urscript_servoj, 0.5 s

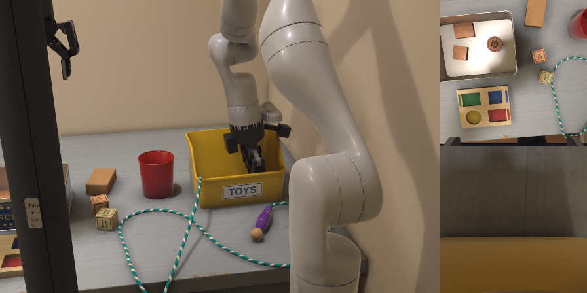R joints 12 45 8 90 6 45 87, 583 -312 33, 2 -17 -99, -99 -14 0, 40. L joints 10 21 -30 75 11 86 141, 447 106 329, 0 0 -100, 0 -100 0, 85. Camera -561 -141 589, 92 -7 -38, -8 -100 -1
servoj([0.2177, 0.7910, 0.1422, 1.5728, 0.0963, 0.7808, 1.5212]) # right
rq_move(135) # right
servoj([0.1747, 0.3713, -0.5287, 1.3158, 0.1851, 1.5022, 2.4555]) # left
rq_move(0) # left

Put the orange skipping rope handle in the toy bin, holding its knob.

servoj([0.2167, 0.7700, 0.1405, 1.5668, 0.0986, 0.8073, 1.5230]) # right
